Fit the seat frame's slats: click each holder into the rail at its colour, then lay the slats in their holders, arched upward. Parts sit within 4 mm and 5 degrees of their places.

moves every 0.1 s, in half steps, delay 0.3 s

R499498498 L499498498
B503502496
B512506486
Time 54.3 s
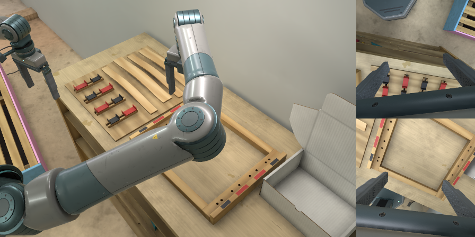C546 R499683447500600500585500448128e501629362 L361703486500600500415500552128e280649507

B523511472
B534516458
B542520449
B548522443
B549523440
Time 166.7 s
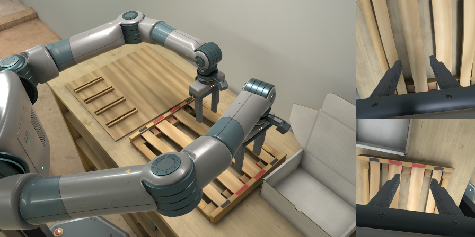C546 R541711405500600500424500435072e487639338 L514724467500600500424500435067e447659520

done
